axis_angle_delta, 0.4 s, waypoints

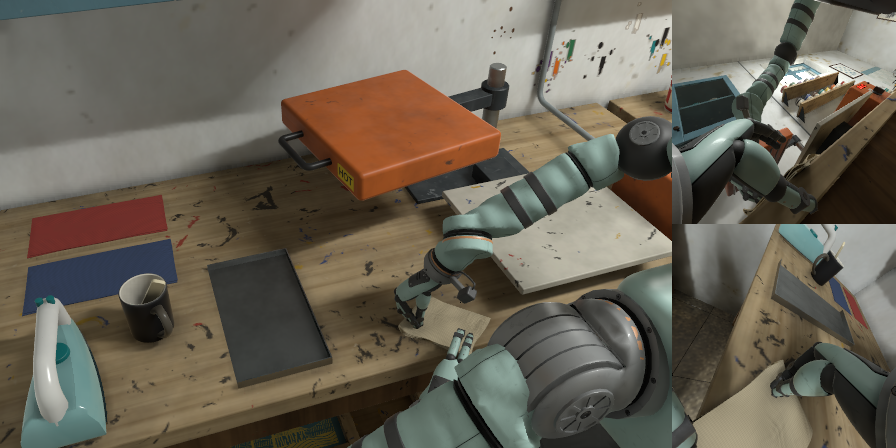R 418 184 16, -9 -15 -98, 49 85 -18, 0, tips 11 37 105, 17 40 105, 4 41 105. L 317 151 12, 66 -62 -43, -32 29 -90, 75, tips 13 5 104, 18 -83 105, 4 -83 105. Camera -271 556 832, 75 -24 -61, -32 -95 -1

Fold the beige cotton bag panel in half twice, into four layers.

right position: 1.1 0.6 0.0; rotation: 0.54 -0.81 -0.20 0.1; thumb: 0.3 1.7 -0.6; index: -0.1 -1.1 -0.4; middle: 0.0 -0.4 -0.2
left position: 1.8 -0.1 -1.1; rotation: 0.71 0.69 -0.12 8.0; gripper: 7.5; thumb: 0.0 0.0 0.1; index: 0.0 0.0 0.1; middle: 0.0 0.0 0.0
